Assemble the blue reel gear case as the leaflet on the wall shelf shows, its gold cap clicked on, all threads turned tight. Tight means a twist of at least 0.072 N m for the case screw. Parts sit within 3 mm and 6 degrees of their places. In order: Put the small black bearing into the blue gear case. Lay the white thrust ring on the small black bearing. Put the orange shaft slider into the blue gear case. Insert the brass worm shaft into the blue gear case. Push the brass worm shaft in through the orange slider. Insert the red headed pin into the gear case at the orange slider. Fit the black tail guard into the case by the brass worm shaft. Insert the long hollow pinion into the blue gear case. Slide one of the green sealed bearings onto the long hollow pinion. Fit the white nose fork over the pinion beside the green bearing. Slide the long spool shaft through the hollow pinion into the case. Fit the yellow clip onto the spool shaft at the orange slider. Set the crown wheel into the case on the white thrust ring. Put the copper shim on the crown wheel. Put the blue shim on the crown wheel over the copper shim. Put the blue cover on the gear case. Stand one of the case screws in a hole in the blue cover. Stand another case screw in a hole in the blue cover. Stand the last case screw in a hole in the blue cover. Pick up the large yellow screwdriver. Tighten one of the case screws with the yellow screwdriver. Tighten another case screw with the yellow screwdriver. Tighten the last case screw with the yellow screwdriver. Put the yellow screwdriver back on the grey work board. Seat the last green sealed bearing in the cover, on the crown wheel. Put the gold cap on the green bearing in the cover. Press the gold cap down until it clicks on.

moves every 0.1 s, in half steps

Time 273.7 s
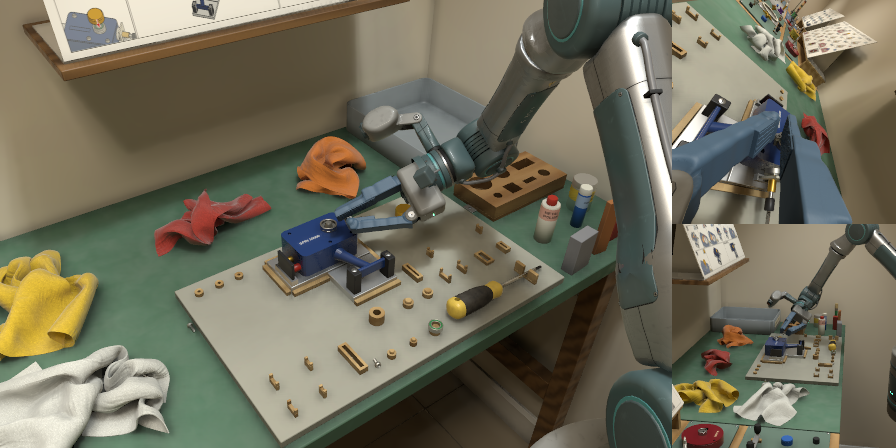C537 R499646443409535478463452580008e565547400

R506494510446556516500
R507494512448554517500
R507496512449552518500
R507496513454548519500
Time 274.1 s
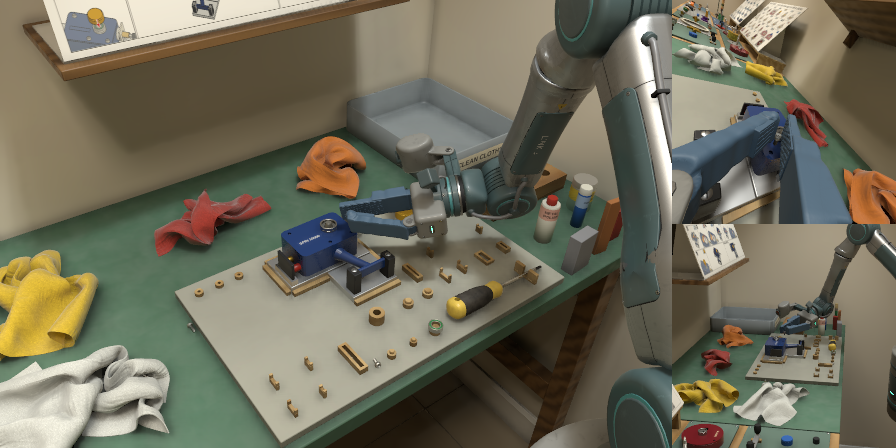C537 R500645446402521502498481598008e568547400

R507498509465536516500
R505498505478522510500
R502498502490510504500
R500498498498504500500
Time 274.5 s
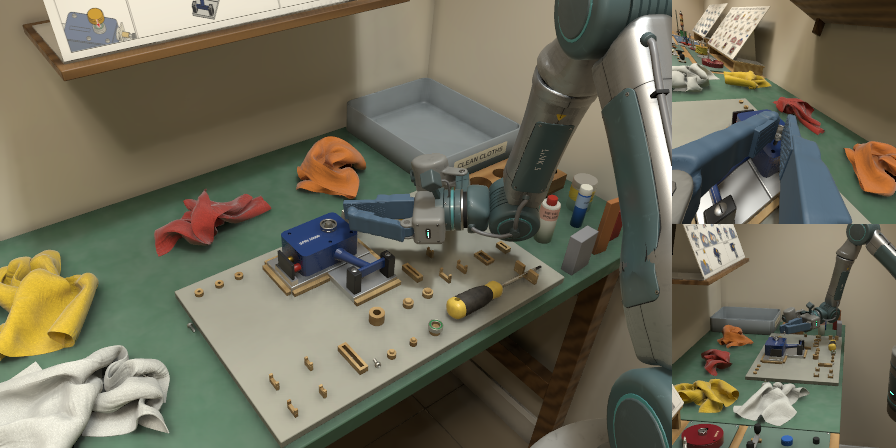C537 R501646447403515518518501598008e568548400

hold
hold
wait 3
R497496496
hold
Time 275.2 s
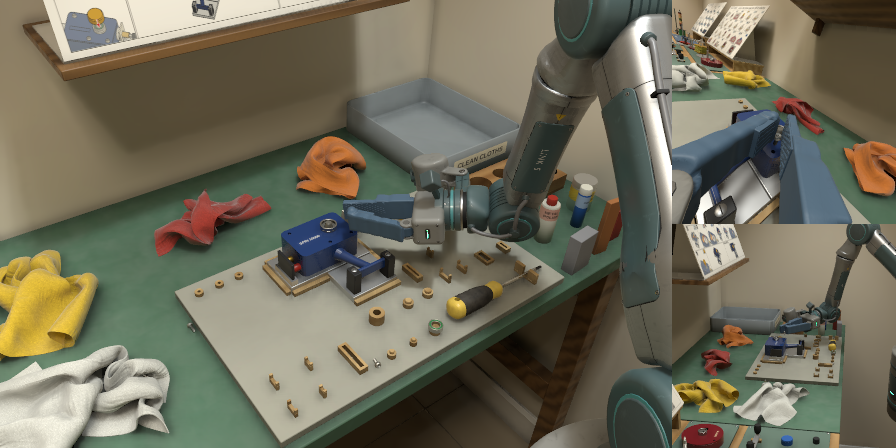C537 R501645447403515518518500598008e568547400

hold
hold
R502498498
R502500498
R502504500
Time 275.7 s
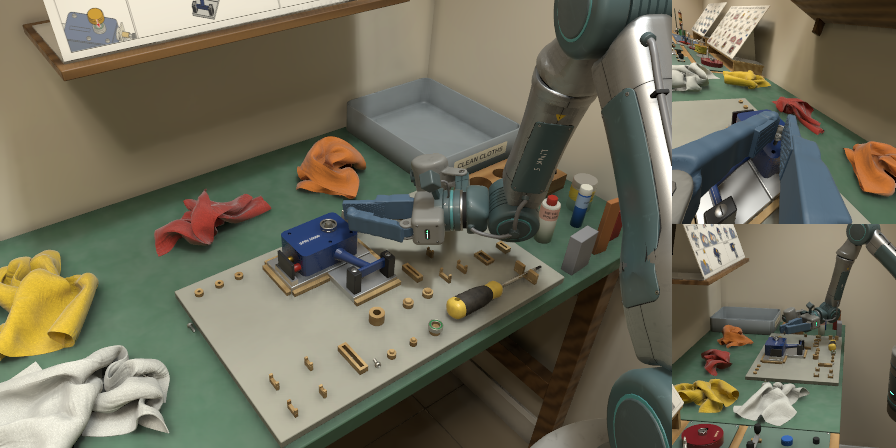C537 R501646447403515518518500598008e568547400

R502506500502500500500
R502506498
R502502498
R502500498500500498500
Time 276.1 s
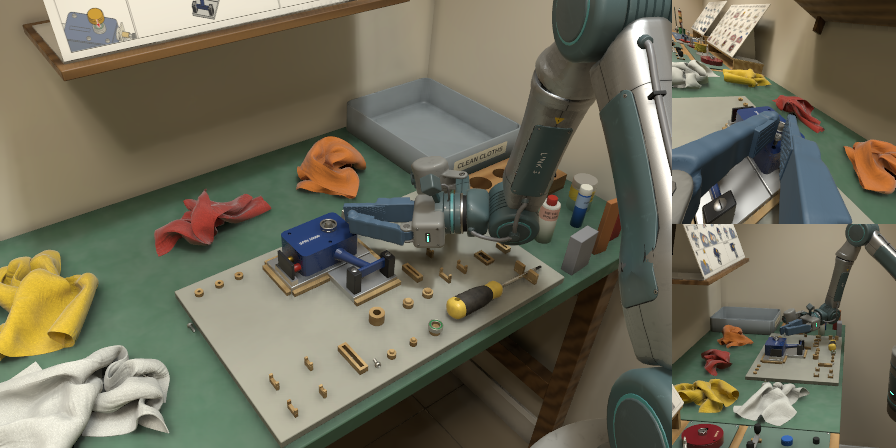C537 R502647448403515518518500598008e568549401

hold
hold
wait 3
R497498496
R497500496
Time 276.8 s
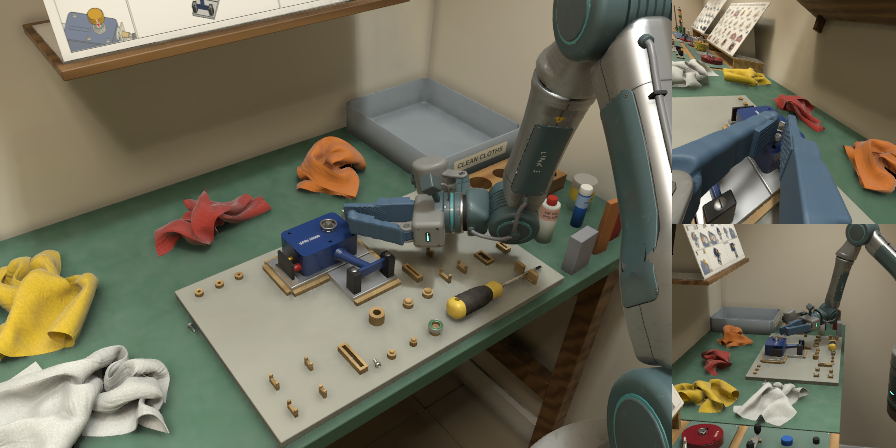C537 R502647448403516518518500598008e568548401

R497502496
hold
R500500498
R500500498
